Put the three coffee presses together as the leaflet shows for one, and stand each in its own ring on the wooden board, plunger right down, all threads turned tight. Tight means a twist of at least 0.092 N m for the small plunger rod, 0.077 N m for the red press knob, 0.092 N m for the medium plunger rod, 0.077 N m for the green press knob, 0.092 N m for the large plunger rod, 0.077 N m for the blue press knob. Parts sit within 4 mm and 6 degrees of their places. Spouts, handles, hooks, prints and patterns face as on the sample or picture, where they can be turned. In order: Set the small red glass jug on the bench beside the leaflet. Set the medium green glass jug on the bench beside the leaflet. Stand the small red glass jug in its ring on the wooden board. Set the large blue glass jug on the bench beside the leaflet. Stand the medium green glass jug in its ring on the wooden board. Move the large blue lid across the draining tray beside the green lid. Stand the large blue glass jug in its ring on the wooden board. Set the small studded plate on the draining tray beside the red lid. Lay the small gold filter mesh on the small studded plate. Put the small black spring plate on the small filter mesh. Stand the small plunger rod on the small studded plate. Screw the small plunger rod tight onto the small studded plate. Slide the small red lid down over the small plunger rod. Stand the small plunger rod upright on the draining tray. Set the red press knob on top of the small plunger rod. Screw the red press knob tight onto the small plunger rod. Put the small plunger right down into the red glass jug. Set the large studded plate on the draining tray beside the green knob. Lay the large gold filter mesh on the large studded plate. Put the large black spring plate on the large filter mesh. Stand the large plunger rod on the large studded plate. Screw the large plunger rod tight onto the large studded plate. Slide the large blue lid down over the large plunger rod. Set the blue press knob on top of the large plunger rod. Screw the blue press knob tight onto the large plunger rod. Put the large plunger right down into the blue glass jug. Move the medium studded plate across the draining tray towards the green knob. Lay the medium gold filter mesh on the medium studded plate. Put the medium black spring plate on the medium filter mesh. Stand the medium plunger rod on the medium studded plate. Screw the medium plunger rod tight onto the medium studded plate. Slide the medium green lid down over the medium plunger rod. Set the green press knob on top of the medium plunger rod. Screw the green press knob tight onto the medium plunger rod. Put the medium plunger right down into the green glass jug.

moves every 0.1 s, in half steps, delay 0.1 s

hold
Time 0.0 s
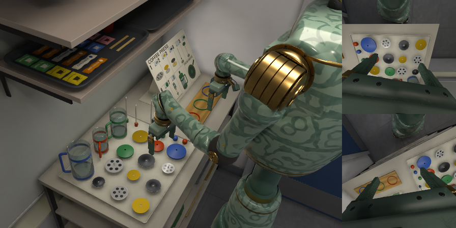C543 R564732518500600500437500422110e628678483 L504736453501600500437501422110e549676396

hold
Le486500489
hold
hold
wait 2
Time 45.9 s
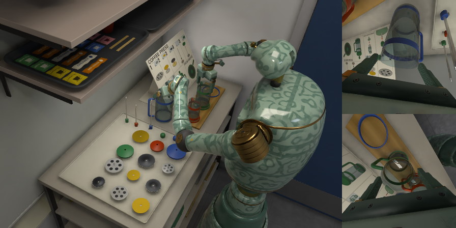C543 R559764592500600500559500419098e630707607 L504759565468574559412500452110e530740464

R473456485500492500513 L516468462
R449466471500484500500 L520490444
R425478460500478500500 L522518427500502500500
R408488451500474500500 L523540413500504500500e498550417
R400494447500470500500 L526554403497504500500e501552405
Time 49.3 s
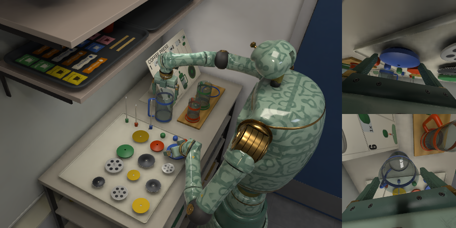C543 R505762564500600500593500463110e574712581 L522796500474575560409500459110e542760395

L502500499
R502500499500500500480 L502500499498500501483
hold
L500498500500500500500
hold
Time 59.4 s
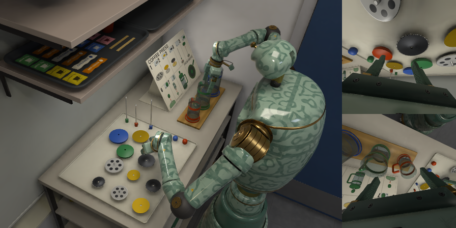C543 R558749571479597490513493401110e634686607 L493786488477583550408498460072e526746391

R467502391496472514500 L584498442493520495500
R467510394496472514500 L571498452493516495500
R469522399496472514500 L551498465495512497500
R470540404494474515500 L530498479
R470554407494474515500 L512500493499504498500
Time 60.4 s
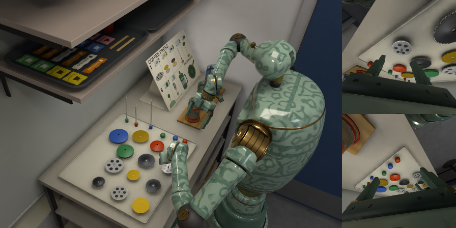C543 R542767520466590471560497420110e592698598 L514786473488587548403500476072e531738375

R486536450497484510500
R491522472
R496510488
hold
hold
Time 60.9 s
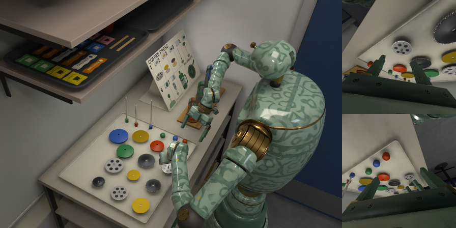C543 R538775509464587466569500428110e584707591 L514786473488587548403500476072e531738375

hold
hold
hold
R501500502500498500500
hold
hold
R502500499
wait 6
L500506500
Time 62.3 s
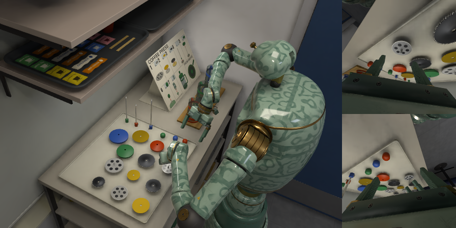C543 R539776509464587465570500428110e584707591 L514786473488587548403500476072e531738375

L499514498
L499522498
L499528498
L502532499
L502530499
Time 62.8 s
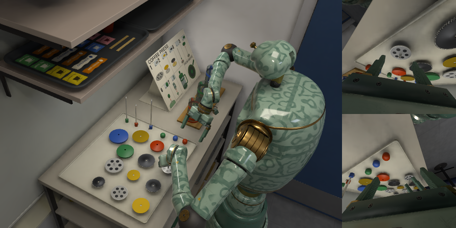C543 R539776509464587465570500428110e584707591 L513791473488587548403500476072e532740375

L500522500
L499514498
L502506499
hold
hold
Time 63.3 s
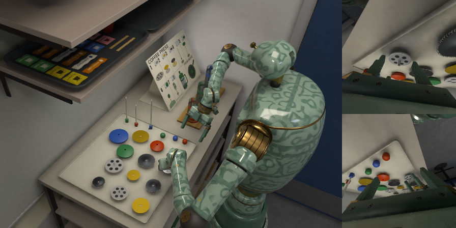C543 R539776509464587465570500428110e584707591 L513796473488587548403500476072e534742375

L500500500500500500483
hold
hold
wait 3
L500490500
L501480502
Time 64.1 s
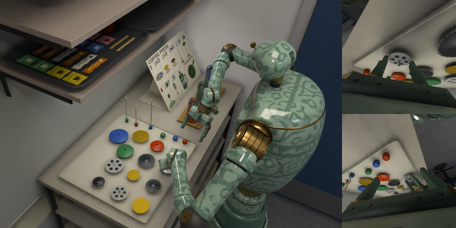C543 R539776509464587465570500428110e584707591 L514796473488587548403500476058e534742375

L503468508
L508464519500502500500
L515474544500508500500
L524490570500512500500
L530508586500514500500
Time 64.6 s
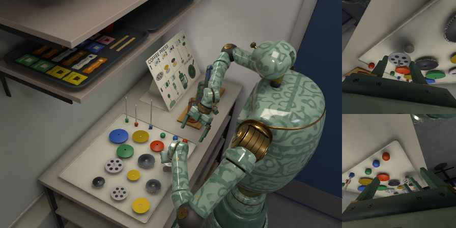C543 R539776509464587465570500428110e584707591 L516789479490587549402500479058e531742379

L531518591500514500500
L526526571500512500500
L518532549501508502500
L510534523
L504528505
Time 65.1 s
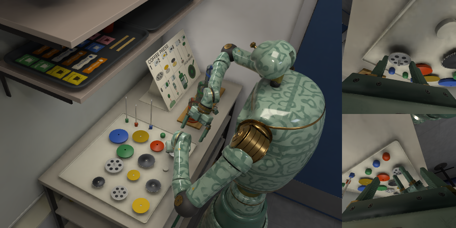C543 R539776509464587465570500428110e584707591 L522795498494587550401500489058e530753398

L502518499
L500510500
hold
hold
hold
hold
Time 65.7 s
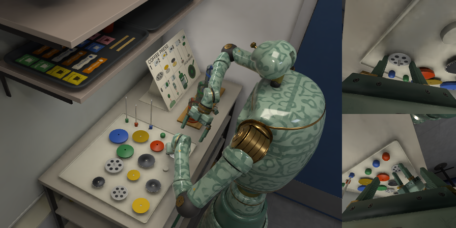C543 R539776509464587465570500428110e584707591 L522798498495586550401500489058e531754398

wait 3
L500502500
L500498500498500501514
hold
L502498499500500500500
hold
hold
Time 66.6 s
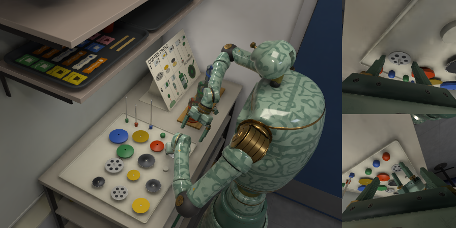C543 R539776509464587465570500428110e584707591 L522798498495587550401500490072e531754398

L500492497
L499482493
L490472485
L477466475
L456472461497500500500
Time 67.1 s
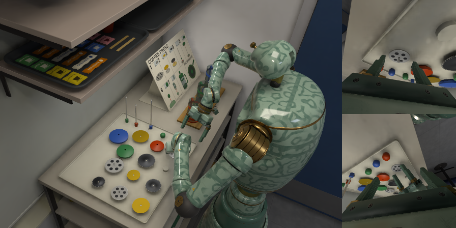C543 R539776509464587465570500428110e584707591 L521795496495587550401500489072e530753397

L436482448496502501500
L424488443494502499500
L420490441496502498500
L419492442497502500500
L417492440496502501500
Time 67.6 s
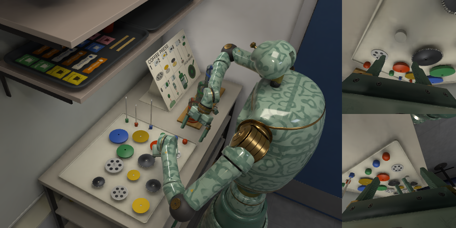C543 R539776509464587465570500428110e584707591 L505790483496588547400500491072e525742387

L419492439494502499500
L419492439494502499500
L423494444
L428492447496500501500
L445494459
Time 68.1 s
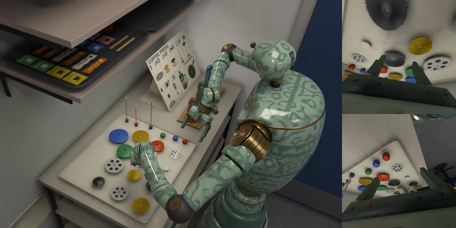C543 R539776509464587465570500428110e584707592 L483788468497590544400500492072e522734381

L465496472497500500500
L484498487
L495498497
hold
hold
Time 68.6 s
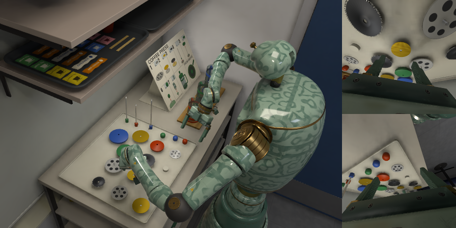C543 R539776509464587465570500428110e584707591 L475787461497591542400500493072e521731381

hold
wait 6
L500506500
L500514500
L502524499
L499530498
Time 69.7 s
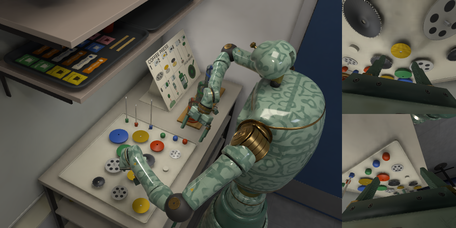C543 R539776509464587465570500428110e584707591 L475789461497591542400500493072e521732381

L500532500
L502530499
L502522499
L500514500
L500506500
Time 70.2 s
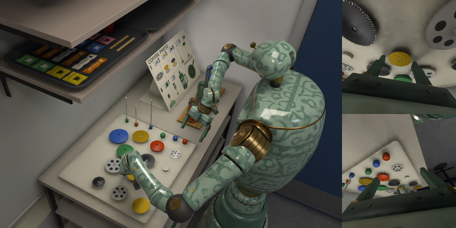C543 R539776509464587465570500428110e584707591 L474797461497591542400500492072e522735383

hold
hold
L503500500500500500485
hold
hold
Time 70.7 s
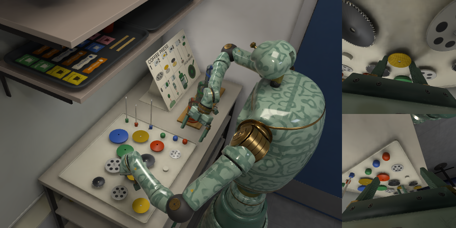C543 R539776509464587465570500428110e584707591 L475797461497591542400500492057e522736383

L500498500
hold
hold
hold
L500492500
L500482500
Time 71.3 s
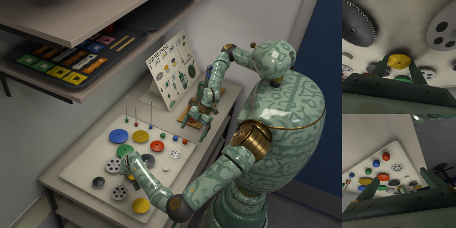C543 R539776509464587465570500428110e584707591 L475797461497591542400500492057e522736383

L500468500
L502462499
L502466499
L501476502
L500486500
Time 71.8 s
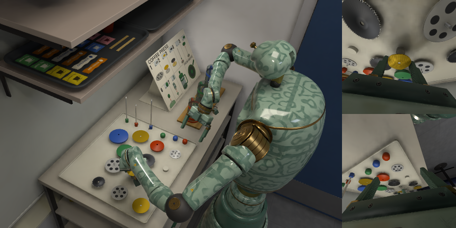C543 R539776509464587465570500428110e584707591 L475789461497591542400500492057e521733381

hold
hold
hold
L512500509
L527502522
L548504539
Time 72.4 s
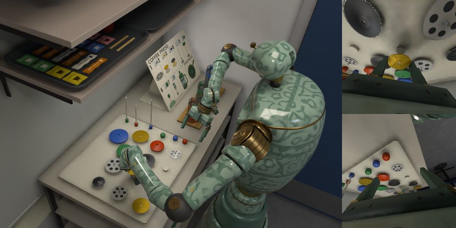C543 R539776509464587465570500428110e584707591 L475788462497591542400500493057e521732381

L565504551
L579504558500498500500
L581504561
L584506564500498500500
L584506564e510538538
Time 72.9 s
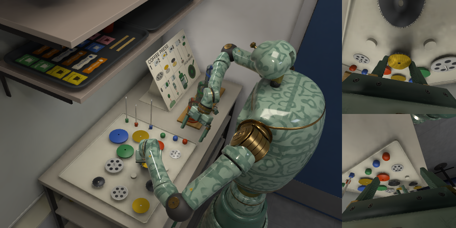C543 R539776509464587465570500428110e584707591 L492790475496591542400500491057e522736384

L582504565
L581504561500498500500
L577504559
L573504557
L557502544502500499500
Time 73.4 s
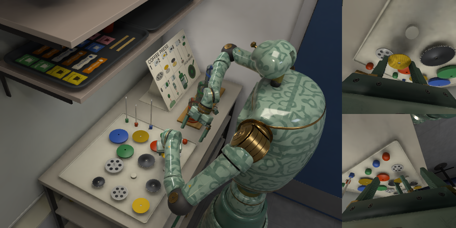C543 R539776509464587465570500428110e584707591 L513791491495591541401500490057e524746396

L538502529
L517500512
L507500502500500500500
hold
hold
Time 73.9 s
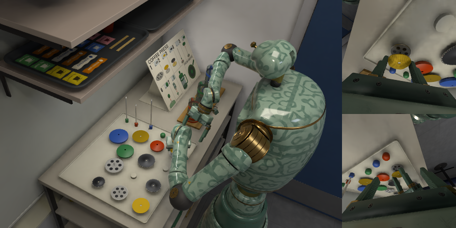C543 R539776509464587465570500428110e584707591 L522792498496591542401500490057e525750403

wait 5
L500500500
L500502500
L501506502
L501510502
L500514500
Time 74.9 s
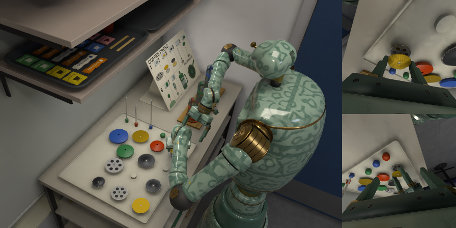C543 R539776509464587465570500428110e584707591 L522793498496591542401500490057e525750403

L500514500
L500514500
L500512500
L500510500
L500506500
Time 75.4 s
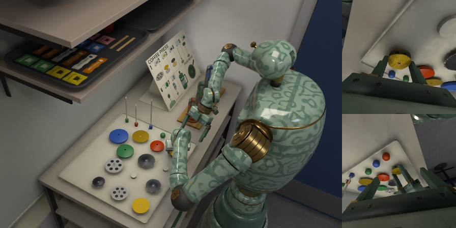C543 R539776509464587465570500428110e584707591 L522796498496591542401500490057e526751403

hold
L502500499
hold
hold
L500500500500500500512
hold
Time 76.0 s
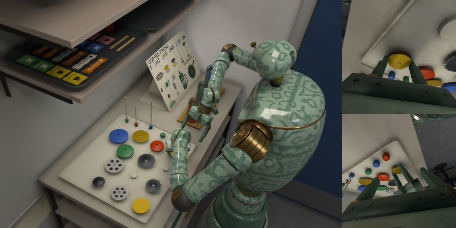C543 R539776509464587465570500428110e584707591 L522797498496591542401500490057e527752402

hold
hold
L502498499
L502490499
L499480493
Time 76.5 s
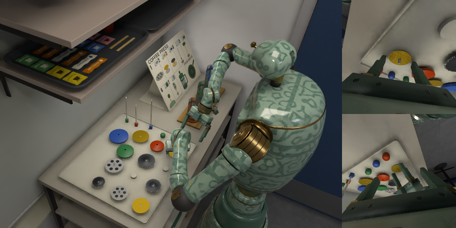C543 R539776509464587465570500428110e584707591 L522797498496591542401500490069e527752402

L488470484
L473466475501498502504
L449472464
L429482454503500500500
L415490450
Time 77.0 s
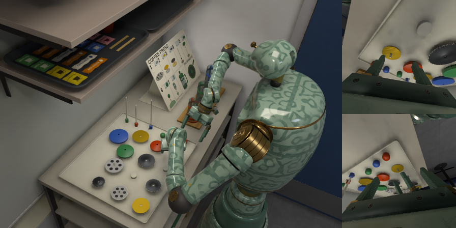C543 R539776509464587465570500428110e584707591 L514790492495590543401499489073e524747397

L406494449503498500500
L405494447
L404494446503498500500
L407494446503498500500
L407494446503498500500e496486485
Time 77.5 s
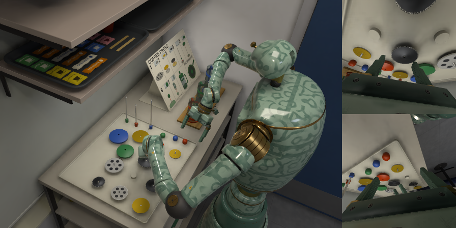C543 R539776509464587465570500428110e584707591 L489788478495589545401500488073e521738387

L407496446503498500500
L406496449
L405494447502498503500
L407494446502498503500
L408494448501496502500
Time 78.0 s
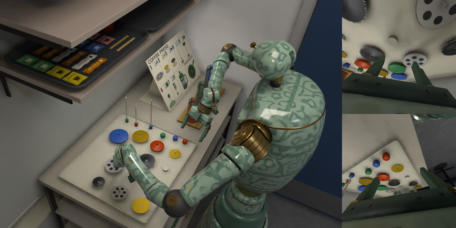C543 R539776509464587465570500428110e584707591 L464787464494588547401500486073e519734386

L406494449
L409496449503498500500
L417496453
L439496464501498502500
L460496478
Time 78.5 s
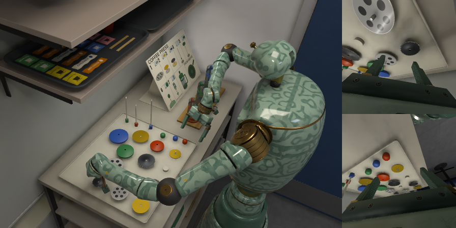C543 R538776509464587465570500428110e584707591 L441786451493586550401501485073e513731395

L481500489
L493500498
hold
hold
hold
hold
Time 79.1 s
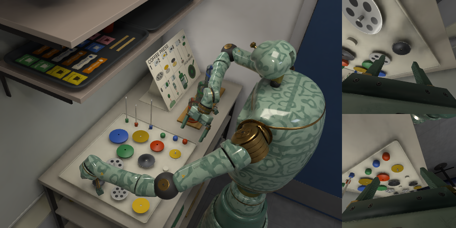C543 R539776509464587465570500428110e584707591 L437786449492587549401500484073e510729400

L502498499
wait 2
L500506500
L498514501
L498524504
L498530504
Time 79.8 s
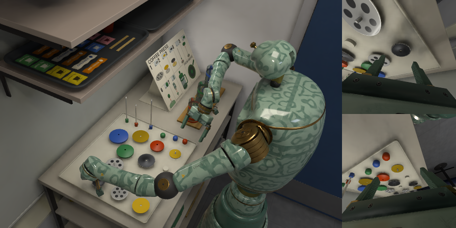C543 R539776509464587465570500428110e584707591 L437788449492587549401500484073e510730400

L500534503
L500530500
L502522499
L502514499
hold
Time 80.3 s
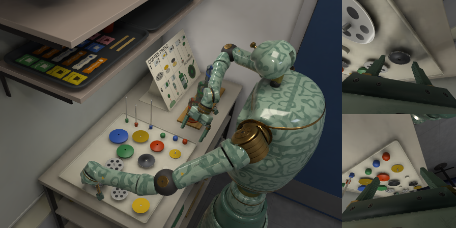C543 R539776509464587465570500428110e584707591 L437795450492587549401500484073e510732405

L500502500
hold
L500498500500500500483
hold
hold
